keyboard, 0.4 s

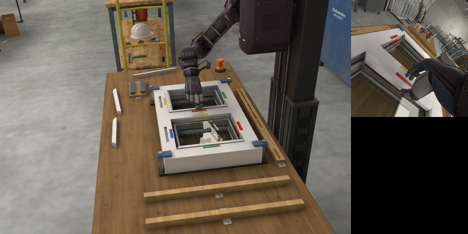R 48 742 1306, 0 100 -6, 12 -6 -99, 30, tips 13 18 104, 20 61 106, 6 60 105, -8 34 55, -18 33 49. Base. Camera 1675, -3 52 85, 100 5 0

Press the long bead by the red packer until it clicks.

> d2 f8 w19 i2 little 1 0 1
